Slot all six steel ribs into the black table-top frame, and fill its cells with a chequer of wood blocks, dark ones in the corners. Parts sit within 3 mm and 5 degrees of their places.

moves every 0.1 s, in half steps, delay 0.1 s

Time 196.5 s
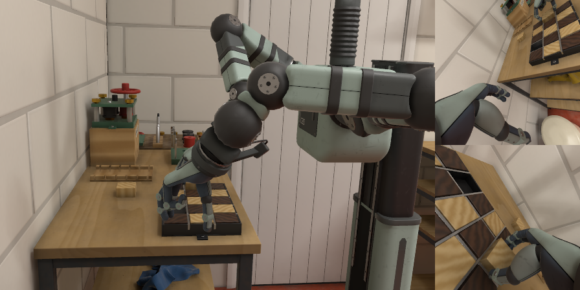C512 R488587534500600508401501489047t512509605i520569605m505569605r491536547e506485570 L489568420500600500583500444070t512502604i520419606m506419606r491467555e575512398

R502506506490500501500
hold
hold
Rt502515498i499493499
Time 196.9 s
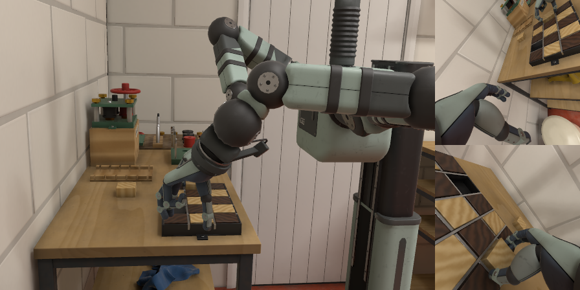C512 R488588535500600502401501489047t512509605i520569605m505569605r491536547e505486573 L489568420500600500583500444070t512502604i520419606m506419606r491467555e575512398

Rt502511499i499494500m500494499 L500498506
Rt501504500i500498500m500498500 L495500520
Rt500499500i501500500m500501500 L488502539500502500500
Ri500501500 L475502561
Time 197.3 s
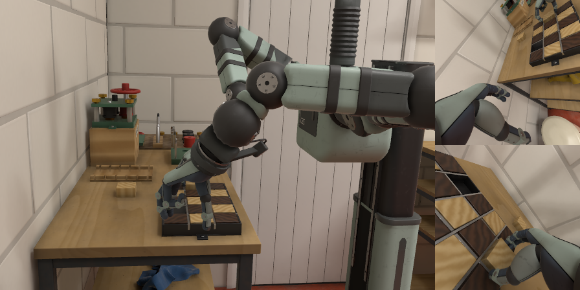C512 R488588535500600502401501489049t512508605i520569605m506569606r491536547e505486573 L488568423500600500583500444070t512502604i520419606m506419606r491467555e573509399

R502498504t500499500i500501500m500501500 L466504582500504502500
R500482504t500499500i500501500m500501500 L463506596498508502500
R497464510500498500500t500497500i500503500m500503500 L461506602498510502500
R484456541500494500500t500494500i500506500m500506500r500499502 L461506602500514504500
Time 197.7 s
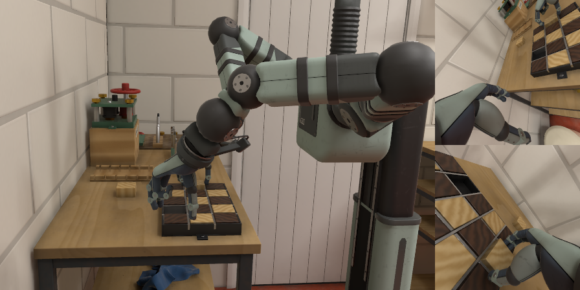C512 R488586535500600502401501488052t512507605i520571605m506571606r491536547e507483576 L481569441500600499580500441070t512502604i520419606m506419606r491467555e560500404

R470458574500488500500t500491500i500509500m500509500r500499504e523492639 L461506602500518504500
R461462592500480500500t500494500r500499504e537516680 L461506604498520504500
R457466600498472498500r500499505e560536689 L459506606498524506500
R457468598500466498500r500499504e577550672 L461506602498526506500
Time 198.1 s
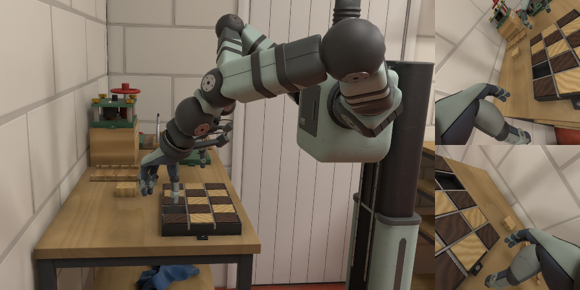C512 R480577550501600502403501477069t512498605i521580605m506580606r491535551e515485611 L471571462497600498572501430070t512502604i520419606m506419606r491467555e542495414

R457466596500462500500i499501500r500499503e585558642 L463506598496530506500
R457464596500460500500r500499502e584560612 L463508598496534506500
R457464596500460500500 L461506600496536508500
R455466598500460500500 L461508600496534508500
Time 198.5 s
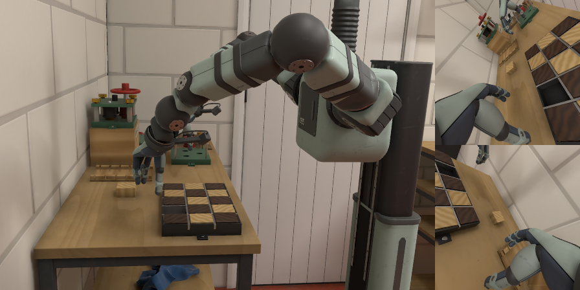C512 R470569571501600501413501451070t512498605i520581605m506580606r491534555e533497636 L462573484492600497553501415070t512502604i520419606m506419606r491467555e527494429

R457466594500462500500 L461508598498532506500
R462468584500470500500 L461508596498530506500e444524583
R469474568500478500500 L461506594498526506500e450528585
R479480551502486500500 L463506596498524506500e455530594
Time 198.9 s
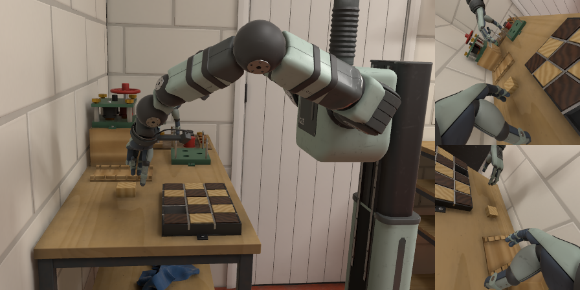C512 R460563591500600500428500431070t512498605i520581605m506580606r491533555e537500640 L453575506487599497532501405070t512502604i520419606m506419606r491467555e515498447

R486486533502494502500 L463506596498520504500e463534598
R495490514 L463508596498516504500
L463510592498514504500
R504498498 L475524567498510504500
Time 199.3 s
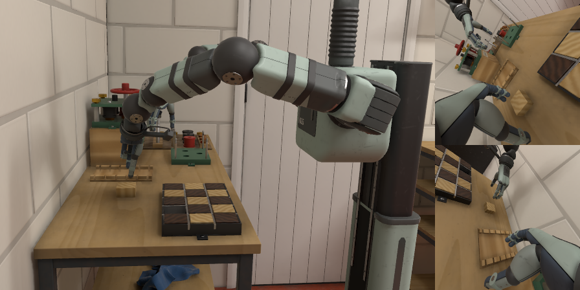C512 R457560597499600500431500428070t512498605i520581605m506580606r491533555e537499639 L444577528484599498517500401070t512502604i520419606m506419606r491467555e508506469

L486540539500506502500
L495540512500504502500
L500532500
L502516496
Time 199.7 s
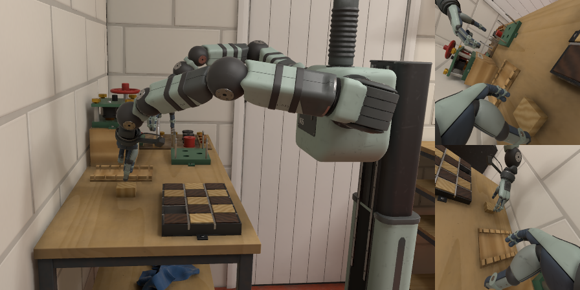C512 R457560597499600500431500428070t512498605i520581605m506580606r491533555e537499639 L440585536483599498512500401070t512502604i520419606m506419606r491467555e507514477

hold
hold
hold
hold
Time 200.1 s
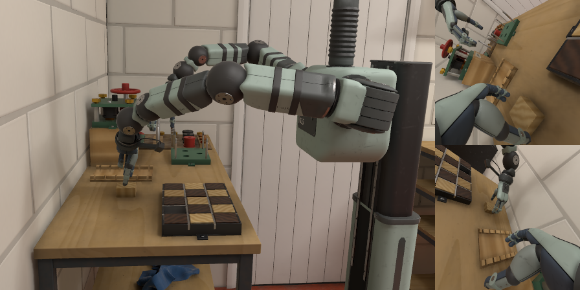C512 R457560597499600500431500428070t512498605i520581605m506580606r491533555e537499639 L440586536483598498512500401070t512502604i520419606m506419606r491467555e507514477

R502498496 L504498494
R504498494 L506498492
hold
hold
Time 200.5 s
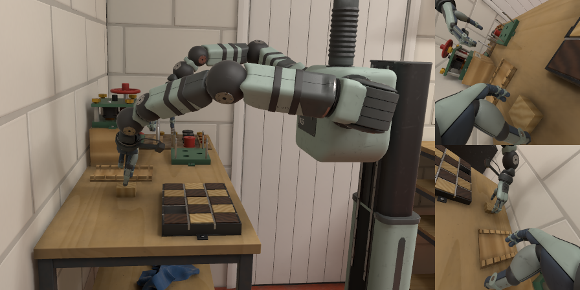C512 R457560597499600500431500428070t512498605i520581605m506580606r491533555e537499639 L441586535483598498512500401070t512502604i520419606m506419606r491467555e507514476

hold
L502510498t500497500i500501500m500502500
L500524498502498500500t500494500i500505500m500506500
L502526498t500491500i500508500m500509500
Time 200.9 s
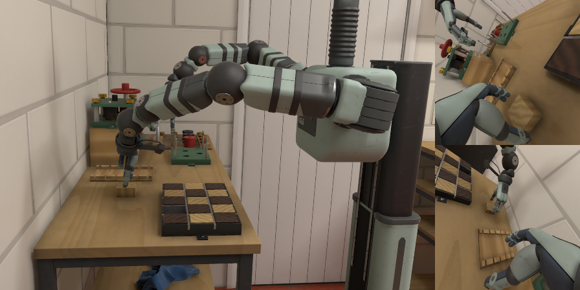C512 R457560597499600500431500428070t512498605i520581605m506580606r491533555e537499639 L440589535483599498513500401065t512499604i520421606m505422606r491467555e506516476

L504522498t500490500i500510500m500510500
L504512498t500495500i500509500m500505500
Lt500496500i500503500m500505500
Lt501500500i500499500m500501500
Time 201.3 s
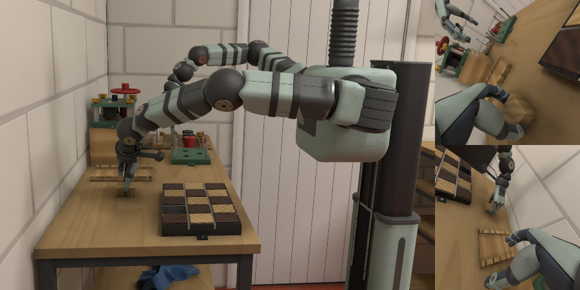C512 R457560597499600500431500428070t512498605i520581605m506580606r491533555e537499639 L440592535483599498513501401050t512493604i520430606m505430606r491467555e506518476

Lt501494500i499502500m500503499
Lt501488499i499505499m500505498r500500498
L502496498t500485498i499507499m500507498
L502482498t500486499r500500497
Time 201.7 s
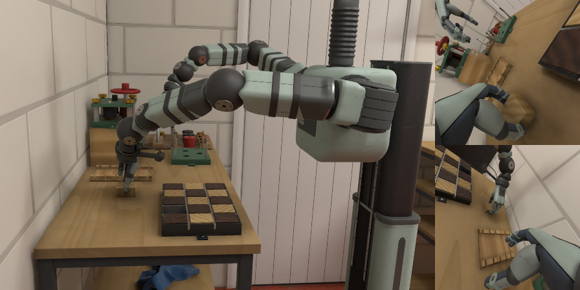C512 R457560597499600500431500428070t512498605i520581605m506580606r491533555e537499639 L440592535483599498513501401047t513491604i520431605m505431605r491467554e506518477

L506462496t500485498i500508499m500508499
L511440487r500500498
L523428477r500500498
L542444452500500498500
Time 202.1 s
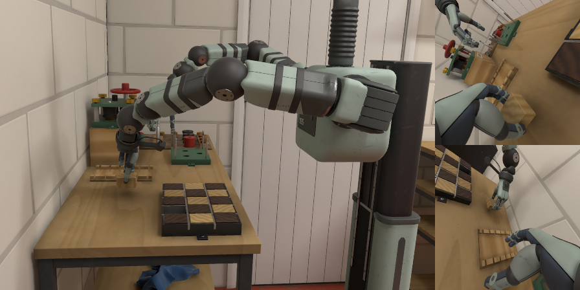C512 R457560597499600500431500428070t512498605i520581605m506580606r491533555e537499639 L442581533483598498513501401047t512491604i520431605m506431605r491466551e507508472

L560470429500502496500i499507500r500500498e519452411
L570488418502502494500
L572494416502502494500r500499498
L572498416500502492500
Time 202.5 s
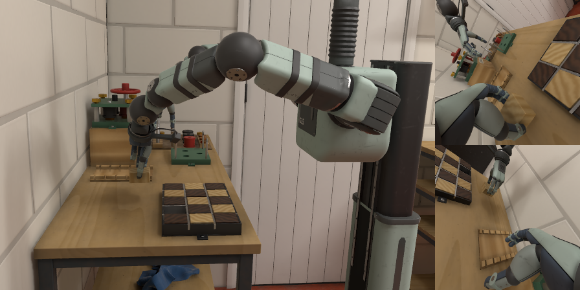C512 R457560597499600500431500428070t512498605i520581605m506580606r491533555e537499639 L456577516486599499512501401047t512491604i520431605m506431605r491466549e513498451

L572500418499502490500
L572500418501502490500
L570500420502502492500m499508499r500499499e544492426
L560506429500500494500e539500438
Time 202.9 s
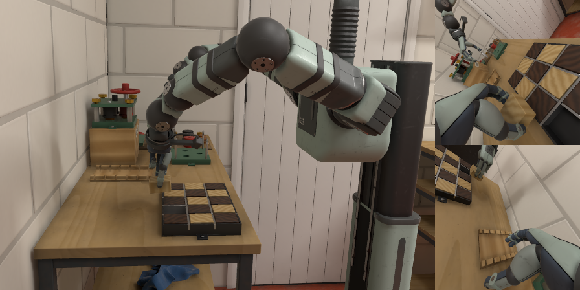C512 R457560597499600500431500428070t512498605i520581605m506580606r491533555e537499639 L471577499492600500511501401047t512491604i520431605m506431605r491465548e523494434

L547516443500500494500
L528524466
L513524485
L506516496
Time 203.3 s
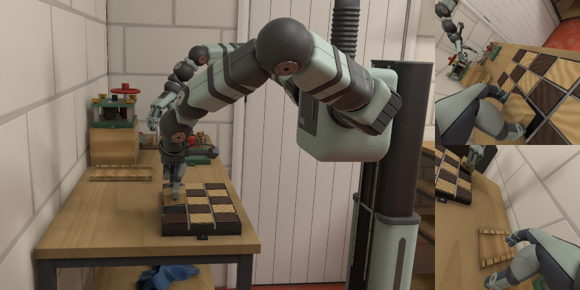C512 R457560597499600500431500428070t512498605i520581605m506580606r491533555e537499639 L478582491495600500511501401047t512491604i520431605m505431605r491465547e527496427

hold
hold
hold
L502506498498502500500
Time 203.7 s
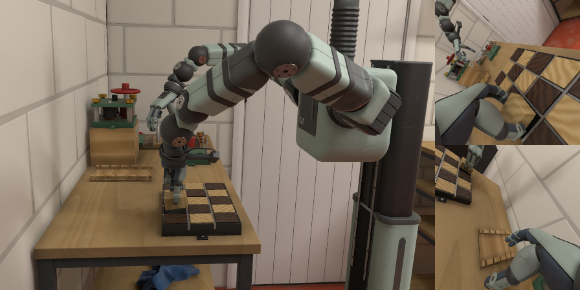C512 R457560597499600500431500428070t512498605i520581605m506580606r491533555e537499639 L479582491495600500511500401047t512491604i520431605m505431605r491465547e527496427

L500514496498504498500
L498514496
L496512498500500502500
L500510498498500508500
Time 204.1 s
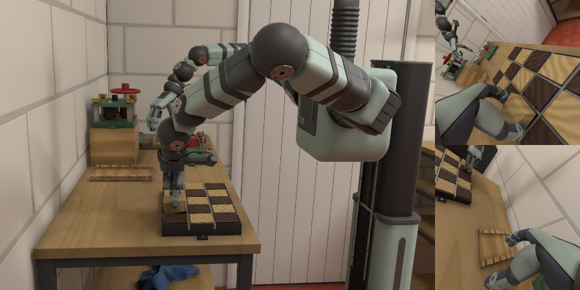C512 R457560597499600500431500428070t512498605i520581605m506580606r491533555e537499639 L478585491495600499510499400047t512491604i520431605m505431605r491465547e525498428

L506510498499500514500
L508506500499500516500
L508504500499500516500
L506502500
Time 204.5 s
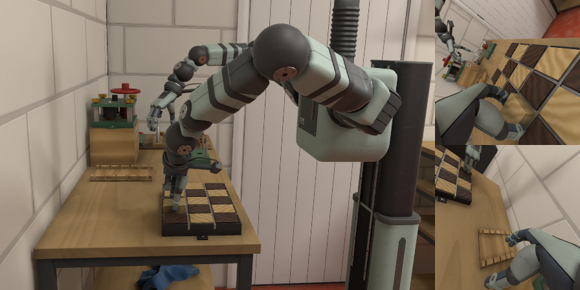C512 R457560597499600500431500428070t512498605i520581605m506580606r491533555e537499639 L478587491485599498509499400047t513491604i520431605m505431605r491465547e526498427

hold
hold
hold
L504498498
Lt499489499i500506500m500506499r500499500
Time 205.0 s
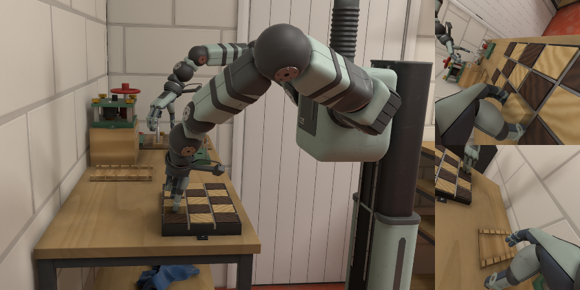C512 R457560597499600500431500428070t512498605i520581605m506580606r491533555e537499639 L479587491484599498509499400047t513491604i520431605m505431605r491465547e527498426

Lt500496500i500502500m500502500r500499500
Lt500501500i500499500m500499500r500501500
Lr500501500
L502496500i500499500m500499500
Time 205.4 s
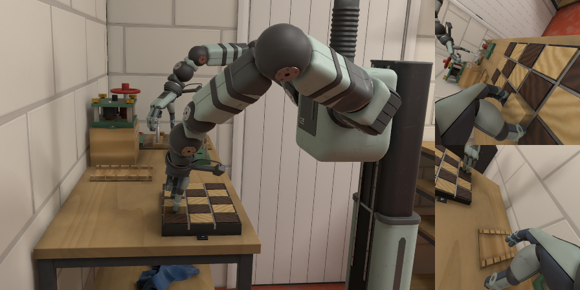C512 R457560597499600500431500428070t512498605i520581605m506580606r491533555e537499639 L479587491484599498509499400050t512493604i520430606m505430605r491465547e527498426

L502484500t500501500i500499500m500499500
L502466498t500503500i500497500m500497500
L503444490t500507500i500494500m500494500r500501502
L505428482t500509500i500491500m500491500r500501504
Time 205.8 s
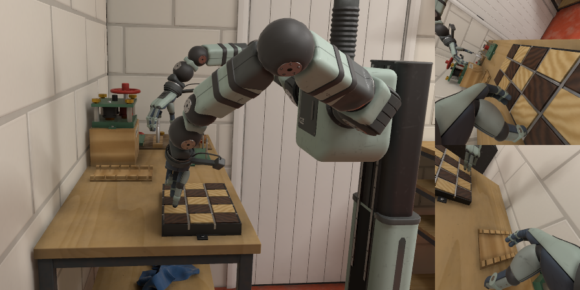C512 R457560597499600500431500428070t512498605i520581605m506580606r491533555e537499639 L479581490484599498509499400056t512496604i520426606m505426606r491465548e529494426

L506420464t500510500i500490500m500490500r500501506
L507424448t500510500i500491500m500489500e552476469
L509430439i500494499r500500504
L509440441i500497499
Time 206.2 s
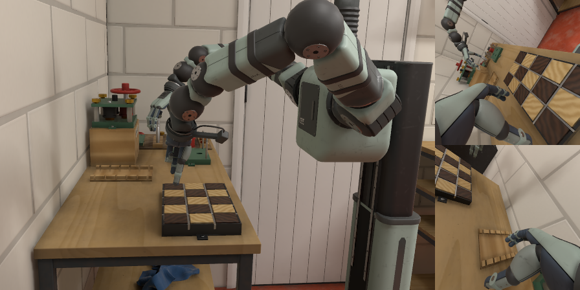C512 R457560597499600500431500428070t512498605i520581605m506580606r491533555e537499639 L480564480483599498509499400080t512507604i520414605m505414606r491466554e541488420

L506456454
L504470468
L503484484
hold
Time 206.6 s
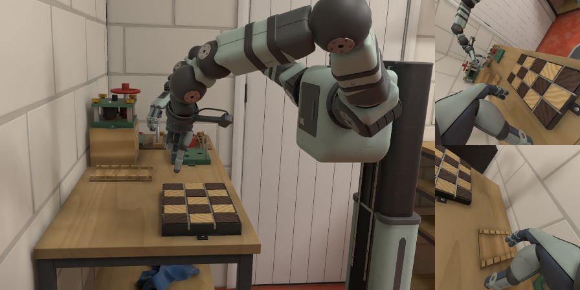C512 R457560597499600500431500428070t512498605i520581605m506580606r491533555e537499639 L481557473484599498509499400080t512508604i520413605m505413606r491466555e546486417

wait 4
L502500502
hold
hold
hold
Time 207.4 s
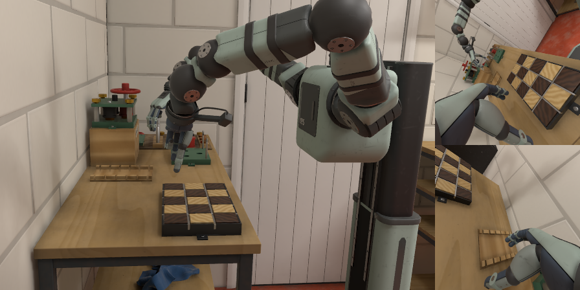C512 R457560597499600500431500428070t512498605i520581605m506580606r491533555e537499639 L481558473484599498509499400080t512508604i520413605m505413606r491466555e546486417

hold
hold
hold
hold
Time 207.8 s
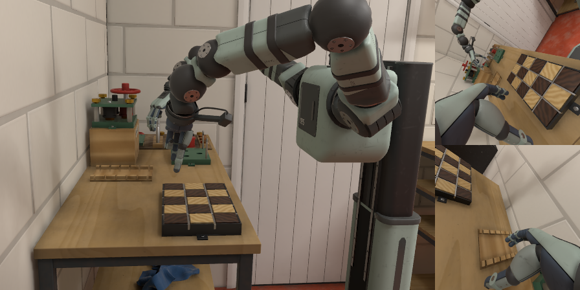C512 R457560597499600500431500428070t512498605i520581605m506580606r491533555e537499639 L481558473484599498509499400080t512508604i520413605m505413606r491466555e546486417

hold
hold
hold
hold
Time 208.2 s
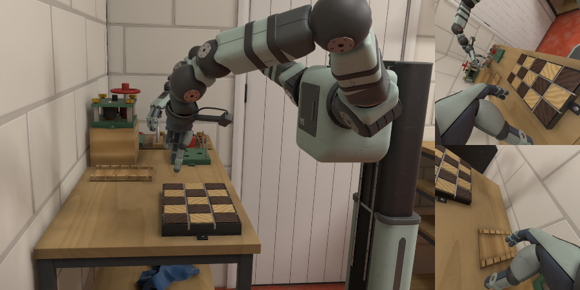C512 R457560597499600500431500428070t512498605i520581605m506580606r491533555e537499639 L481558473484599498509499400080t512508604i520413605m505413606r491466555e546486417

done
